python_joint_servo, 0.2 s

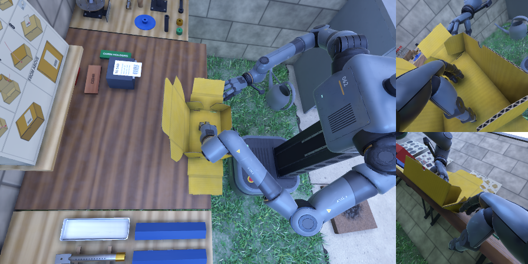R joints -23 57 -13 128 138 2 -94, 461 -186 764, 62 35 -70, 61 34 72, 72, tips 17 4 124, 27 90 125, 6 96 125, -17 96 121. L joints 46 40 -46 95 87 -70 -46, 551 40 778, 1 -2 -100, 7 100 -2, 80, tips 17 2 124, 28 -95 124, 6 -95 125, -17 -95 121. Torso joints 560. Base. Camera 739 359 1636, -16 -38 -91, -99 3 16
right.servo_j([-0.409, 0.995, -0.218, 2.240, 2.412, 0.033, -1.638])
right.gripper.move(0.072)
right.move_thumb(0.017, 0.004, 0.124)
right.move_index(0.027, 0.090, 0.125)
right.move_middle(0.006, 0.096, 0.125)
right.move_ring(-0.017, 0.096, 0.121)
left.servo_j([0.797, 0.701, -0.809, 1.656, 1.513, -1.213, -0.806])
left.gripper.move(0.080)
left.move_thumb(0.017, 0.002, 0.124)
left.move_index(0.028, -0.095, 0.124)
left.move_middle(0.006, -0.095, 0.125)
left.move_ring(-0.017, -0.095, 0.121)
torso.move(0.560)
base.move(0.000, 0.000, 0.000)

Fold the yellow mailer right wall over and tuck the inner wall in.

right.servo_j([-0.203, 1.323, -0.403, 2.317, 2.559, 0.243, -1.522])
right.gripper.move(0.065)
right.move_thumb(0.017, 0.007, 0.123)
right.move_index(0.027, 0.088, 0.125)
right.move_middle(0.006, 0.088, 0.125)
right.move_ring(-0.016, 0.088, 0.121)
left.servo_j([0.790, 0.690, -0.818, 1.633, 1.516, -1.209, -0.822])
left.gripper.move(0.065)
left.move_thumb(0.018, -0.006, 0.125)
left.move_middle(0.006, -0.094, 0.126)
